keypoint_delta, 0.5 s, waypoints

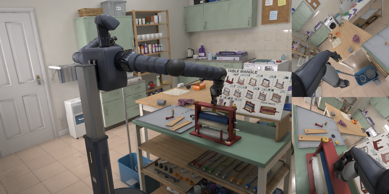R 398 457 1447, 0 100 -1, 6 1 100, 18, tips 14 24 124, 15 70 125, 7 44 71, -10 40 63, -21 39 57. L -243 189 2082, 0 100 0, -74 0 -67, 75, tips 15 -2 125, 24 -92 125, 6 -92 126, -10 -40 66, -21 -40 59. Base. Camera 701, -2 26 97, 100 8 0

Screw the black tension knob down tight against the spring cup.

R500499498486501522514500481t503516496i503479494m500500495r500500495l501501496 L500500501497501497503501503t500500500i500500500m500500500r500500500l500500499 B500500500
